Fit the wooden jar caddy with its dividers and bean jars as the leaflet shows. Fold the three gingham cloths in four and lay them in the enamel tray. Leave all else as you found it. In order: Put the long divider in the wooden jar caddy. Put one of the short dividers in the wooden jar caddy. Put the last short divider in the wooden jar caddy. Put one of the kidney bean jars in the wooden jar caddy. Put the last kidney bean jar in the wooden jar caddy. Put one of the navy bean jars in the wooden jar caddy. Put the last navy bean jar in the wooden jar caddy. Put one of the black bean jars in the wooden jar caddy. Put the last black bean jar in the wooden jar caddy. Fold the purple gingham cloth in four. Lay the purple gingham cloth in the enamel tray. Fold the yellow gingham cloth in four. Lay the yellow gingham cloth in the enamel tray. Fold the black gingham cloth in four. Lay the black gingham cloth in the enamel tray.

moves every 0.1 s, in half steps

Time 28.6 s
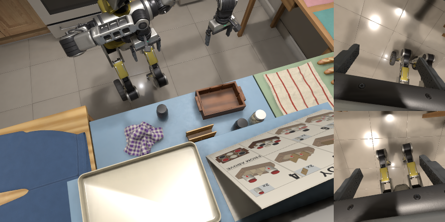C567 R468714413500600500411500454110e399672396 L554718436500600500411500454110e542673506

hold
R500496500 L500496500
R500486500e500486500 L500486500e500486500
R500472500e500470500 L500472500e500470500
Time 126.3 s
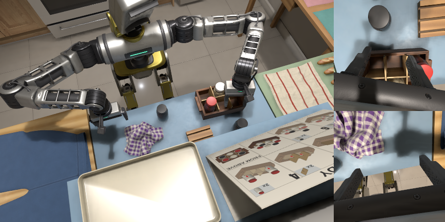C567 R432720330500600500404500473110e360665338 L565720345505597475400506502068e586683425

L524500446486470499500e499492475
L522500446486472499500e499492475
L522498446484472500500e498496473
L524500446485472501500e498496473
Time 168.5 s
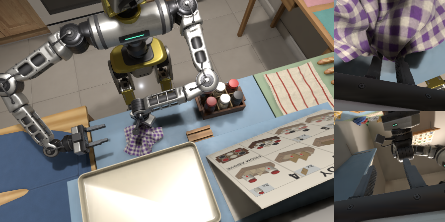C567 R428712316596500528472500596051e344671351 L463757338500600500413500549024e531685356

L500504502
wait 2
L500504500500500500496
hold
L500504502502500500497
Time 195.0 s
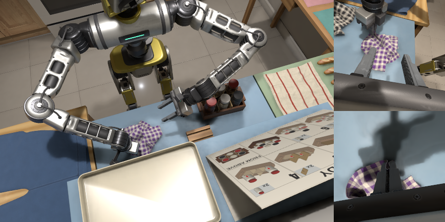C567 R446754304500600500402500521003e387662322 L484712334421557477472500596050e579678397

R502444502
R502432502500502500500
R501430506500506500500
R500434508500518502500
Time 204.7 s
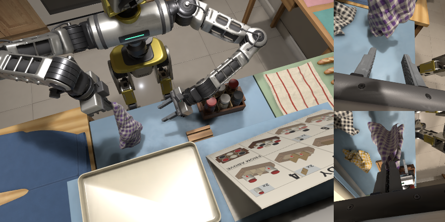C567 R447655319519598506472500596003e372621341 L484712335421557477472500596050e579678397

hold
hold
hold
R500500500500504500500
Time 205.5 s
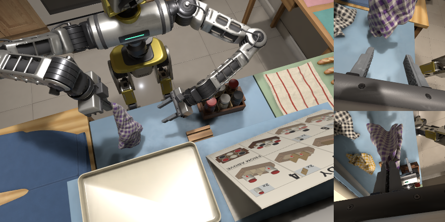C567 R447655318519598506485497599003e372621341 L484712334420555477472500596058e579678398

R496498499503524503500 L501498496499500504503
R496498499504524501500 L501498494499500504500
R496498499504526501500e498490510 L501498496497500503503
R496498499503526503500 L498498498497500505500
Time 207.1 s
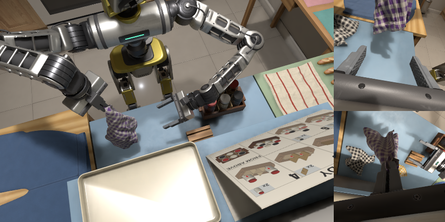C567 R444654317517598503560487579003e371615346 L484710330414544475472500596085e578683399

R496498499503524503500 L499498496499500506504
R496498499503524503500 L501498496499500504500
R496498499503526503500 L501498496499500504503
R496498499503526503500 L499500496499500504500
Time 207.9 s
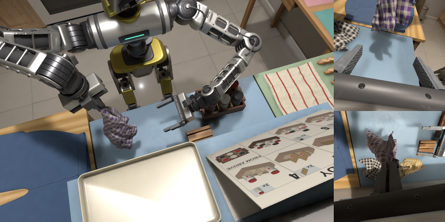C567 R442653317515599503586486549003e371613348 L484709328411538474473500596099e577686399

R496498499504526501500e502490511 L499498496499500504504
R496498499504526501500 L501498496499500506500
R498498500503526503500 L501498496499500506503
R498498498505524503500e502502498 L499498496499500504500
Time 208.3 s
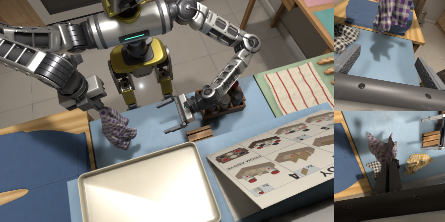C567 R442652317514599503594486530003e372611350 L484709327410534474473500596106e577688400

R497498497506524501500e498508491 L499498496499500504503
R494500499504524501500 L499498496499500504500
R496498501502522502500
R500498500502516502500 L500500498500500502500
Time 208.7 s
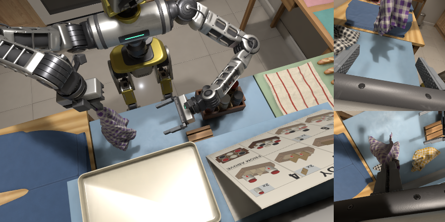C567 R441652317513599503598486513003e372611350 L484708327409532474473500596109e576689399

R500498500502510500500
L500500498
hold
hold
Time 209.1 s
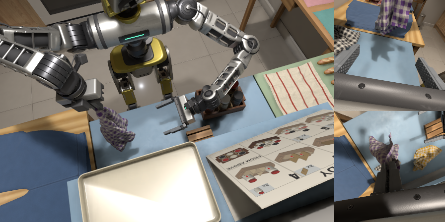C567 R441652317514599504598486510003e372611350 L484708326409531474473500596109e576689399

hold
hold
hold
hold
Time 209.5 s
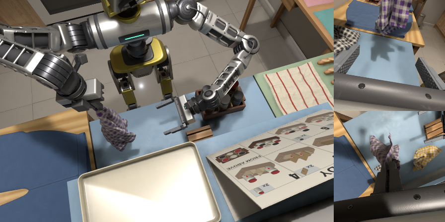C567 R441652317514599504598486510003e372611350 L484708326409531474473500596109e576689399

hold
hold
hold
hold
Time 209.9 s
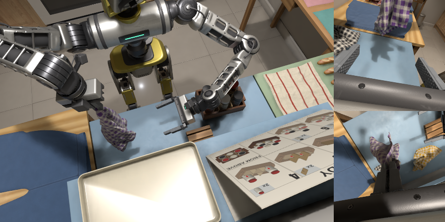C567 R441652317514599504598486511003e372611350 L484708326409531474473500596109e576689399

hold
hold
hold
hold
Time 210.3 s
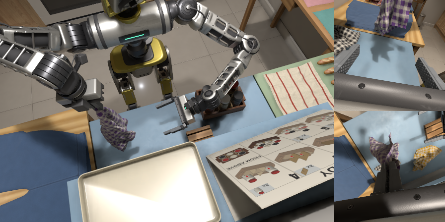C567 R441652317514599504598486511003e372611350 L484708326409531474473500596109e576689399

hold
hold
hold
hold
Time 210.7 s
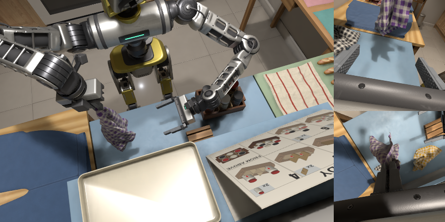C567 R441652317514599504598486511003e372611350 L484708326409531474473500596109e576689399

hold
hold
hold
hold
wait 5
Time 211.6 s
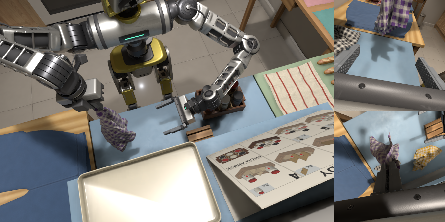C567 R441652317514599504598486511003e372611350 L484708326409531474473500596109e576689399

hold
hold
hold
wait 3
L495500503500496502500
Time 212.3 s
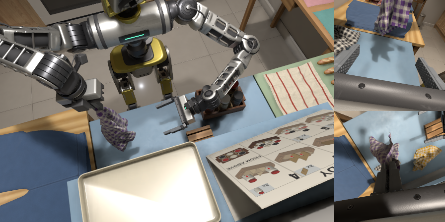C567 R441652317514599504598486511003e372611350 L484708326409531474473500596109e576689399

L487498505500490502491
R500500500 L480498508498484502500
L474496508498480502483
L476496507500480502500
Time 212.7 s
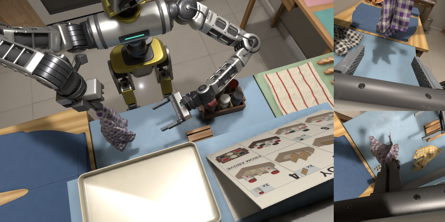C567 R441652317514599504598486511003e372611350 L480708328412530464462501593092e577688401

L482496506498482502500
L485500505498484500500
L484496507500488502500
L486494507499494504500
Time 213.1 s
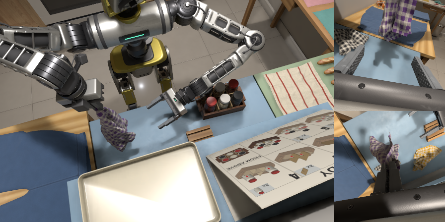C567 R441652316514599504598486511003e372611350 L476707329417528453451501587092e579680398

Le496522507
Le495538515
Le492542517
L500500500e490542518
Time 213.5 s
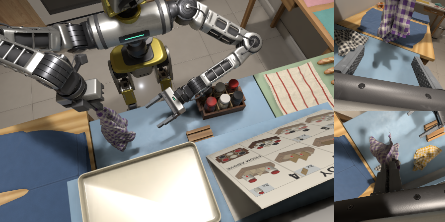C567 R441652316514599504598486511003e372611350 L475707330417527452450501587092e578687401

Le488542518
Le486544517
Le482546517
L498500500500500500491e480544516
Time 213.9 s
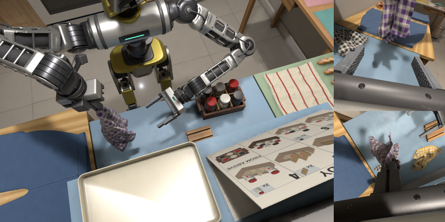C567 R441652316514599504598486510003e372611350 L475707330417527452451501587092e574697404

L489500506500492502500e476546517
L475498511498480502490e464560523
L466494513497474503500e447578527
L466494513497472505491
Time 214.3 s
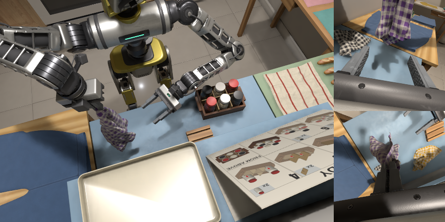C567 R441652317514599504598486511003e372611350 L470706332422526442441501580075e566710409

L466494513497470503500
L466492513495470503492
L471494512495470503500
L473496510497472503500
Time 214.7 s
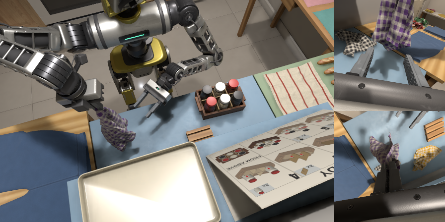C567 R441652316514599504598486511003e372611350 L463705335437522426424500565058e545728418

L482496506498478502500e433532526
L493498503e488506499
Le522490482
L496500499500494502492e502498490
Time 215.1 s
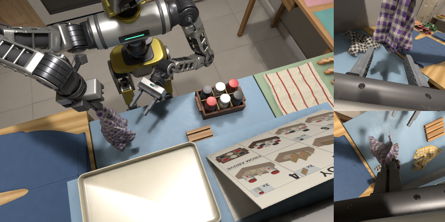C567 R441652316514599504598486511003e372611350 L461704336444520420418500557058e539731419

L485498501498484502500
L476500499498482502500
L468502489e443514498
L469504481e471506475
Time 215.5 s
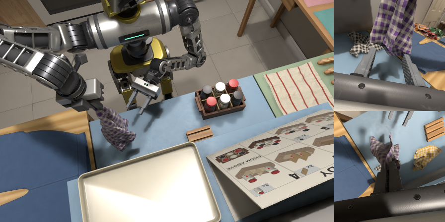C567 R441652317514599504598486511003e372611350 L456705335452519414413500549050e528734421

L480504479500500500500e485502474
L489504485e493500484
hold
hold
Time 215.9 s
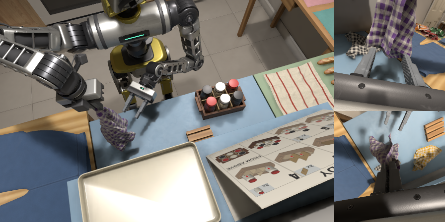C567 R441652317514599504598486511003e372611350 L453705332452519414413500549050e526734417

hold
hold
L497500493
L493502486500500500495
L488504479
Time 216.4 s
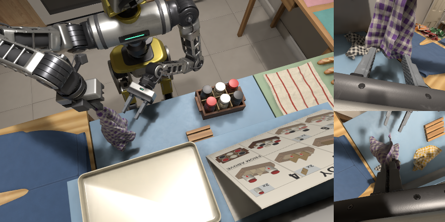C567 R441652317514599504598486511003e372611350 L452705330452519414413500549045e525734416

L486506472500500500497
L487508468
L486508470
L489504477
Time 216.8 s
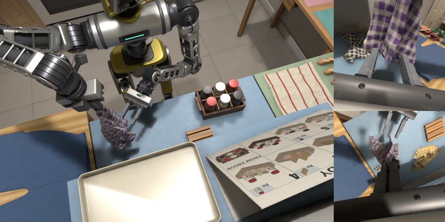C567 R441652316514599504598486511003e372611350 L449707324452519414413500549042e522734411

L491502484
hold
L498502498500500500497
L500502500500498498497
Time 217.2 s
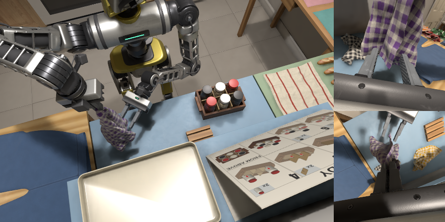C567 R441652316514599504598486511003e372611350 L448707322452519414413500549039e521734409

hold
L500500502500500500500
hold
hold
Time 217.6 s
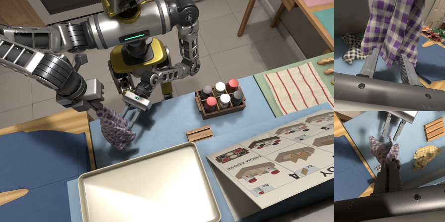C567 R441652316514599504598486511003e372611350 L448707322453519414412500548039e520734410

L500500500500500500476
hold
hold
hold
